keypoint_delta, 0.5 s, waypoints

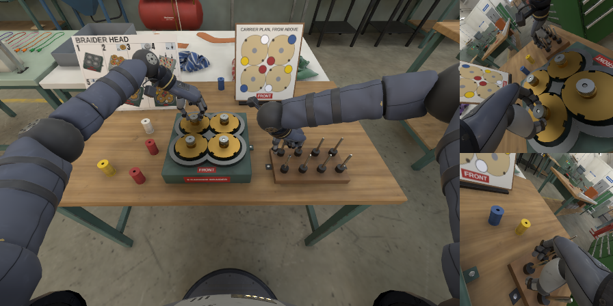R 182 501 421, 0 100 0, 85 0 53, 44, tips 15 17 124, 24 76 126, 7 77 125, -10 41 66, -22 40 59. L -133 460 533, 1 100 1, -100 1 -9, 25, tips 17 -26 124, 23 -69 126, 5 -64 124, -10 -41 60, -22 -41 54. Base. Head 0 52. Camera 571, 0 78 62, 100 0 0

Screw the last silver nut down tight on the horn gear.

R500500500496500497503500502t499499500m500500500r500500500l500500500 L500502498484499497513500500t498507501i500494499m501490500r500500503l501502504 B500500500
